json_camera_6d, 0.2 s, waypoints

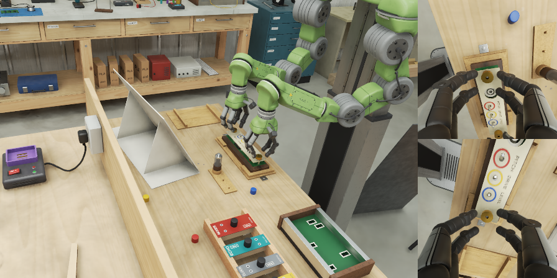R 99 -56 1487, -8 84 54, -71 33 -62, 33, tips 18 -25 147, 18 25 147, -18 24 146, -18 -24 146. L 182 45 1346, -8 83 55, -97 6 -23, 33, tips 18 24 147, 18 -25 146, -18 -25 147, -18 24 147. Base. Camera 837, 8 -84 -54
{"right": {"position": [0.099, -0.056, 1.487], "rotation": [0.703, 0.430, -0.566, -0.706, 0.334, -0.624], "gripper": 0.033, "thumb": [0.018, -0.025, 0.147], "index": [0.018, 0.025, 0.147], "middle": [-0.018, 0.024, 0.146], "ring": [-0.018, -0.024, 0.146]}, "left": {"position": [0.182, 0.045, 1.346], "rotation": [0.228, 0.549, -0.804, -0.971, 0.061, -0.233], "gripper": 0.033, "thumb": [0.018, 0.024, 0.147], "index": [0.018, -0.025, 0.146], "middle": [-0.018, -0.025, 0.147], "ring": [-0.018, 0.024, 0.147]}, "base": [0.000, 0.000, 0.000]}

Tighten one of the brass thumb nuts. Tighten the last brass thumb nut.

{"right": {"position": [0.089, -0.054, 1.483], "rotation": [0.993, 0.022, 0.116, 0.085, 0.550, -0.831], "gripper": 0.033, "thumb": [0.019, -0.025, 0.147], "index": [0.018, 0.025, 0.147], "middle": [-0.018, 0.024, 0.146], "ring": [-0.018, -0.025, 0.147]}, "left": {"position": [0.170, 0.044, 1.345], "rotation": [0.892, 0.304, -0.335, -0.445, 0.462, -0.767], "gripper": 0.034, "thumb": [0.018, 0.024, 0.147], "index": [0.018, -0.025, 0.147], "middle": [-0.018, -0.024, 0.147], "ring": [-0.018, 0.024, 0.147]}, "base": [0.000, 0.000, 0.000]}
